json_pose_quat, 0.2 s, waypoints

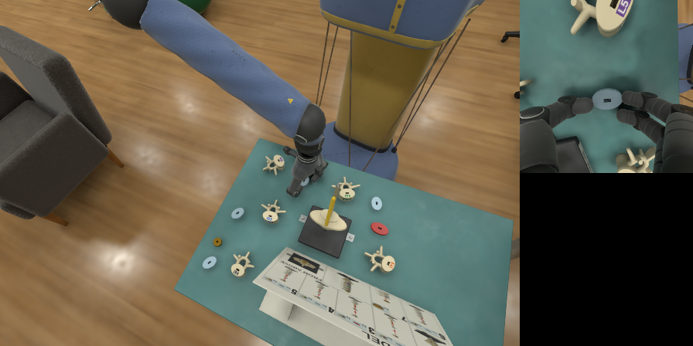R 539 11 3, 0 -1 -100, -99 14 0, 38, tips 0 -31 158, 15 32 160, -15 27 159. Base. Camera 927 216 871, -34 -36 -87, -57 81 -11
{"arm": {"position": [0.539, 0.011, 0.003], "rotation": [0.003, 0.656, -0.755, 0.001], "gripper": 0.038, "thumb": [0.000, -0.031, 0.158], "index": [0.015, 0.032, 0.160], "middle": [-0.015, 0.027, 0.159]}, "base": [0.000, 0.000, 0.000]}

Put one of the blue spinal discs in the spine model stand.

{"arm": {"position": [0.539, 0.011, 0.005], "gripper": 0.022, "thumb": [0.000, -0.026, 0.157], "index": [0.015, 0.024, 0.158], "middle": [-0.015, 0.026, 0.159]}}
